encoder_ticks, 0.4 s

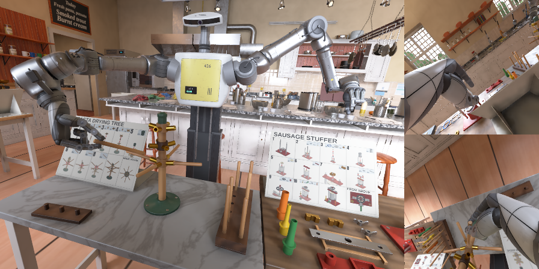R joints 75 50 -72 74 119 -67 88, 718 -139 292, -35 87 -36, 39 -21 -90, 0, tips 17 40 134, 18 62 135, 7 49 68, -11 46 60. L joints 29 135 -126 102 55 82 26, 156 720 383, 49 -9 -86, -85 16 -50, 13, tips 15 -30 134, 17 -72 135, 7 -47 80, -11 -44 71. Torso joints 796. Base. Camera 1145 251 471, -94 -20 -27, -23 97 6
2901,2622,1233,2891,3404,1283,3054,0,17,40,134,18,62,135,7,49,68,-11,46,60,2373,3585,616,3209,2678,2976,2343,13,15,-30,134,17,-72,135,7,-47,80,-11,-44,71,796,0,0,2048

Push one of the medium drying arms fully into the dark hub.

2782,2673,1327,2859,3557,1310,2960,0,19,56,129,20,46,129,7,49,68,-11,46,60,2371,3589,620,3207,2676,2976,2349,13,15,-31,134,17,-72,135,7,-47,79,-11,-43,70,792,0,0,2048
